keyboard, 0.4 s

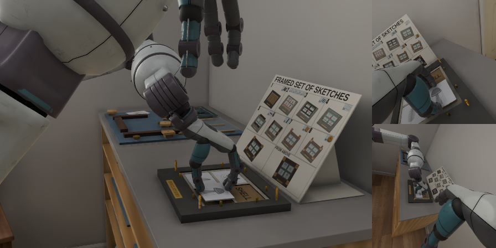R 31 47 566, 0 100 0, 38 0 93, 119, tips 21 -14 152, 30 130 154, 6 130 155. L 73 382 931, 0 100 0, -97 0 -23, 50, tips 21 -22 153, 30 -90 155, 6 -94 154. Base. Camera 427, 0 24 97, 100 0 0

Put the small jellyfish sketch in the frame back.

L> a1 f5 w1 x15
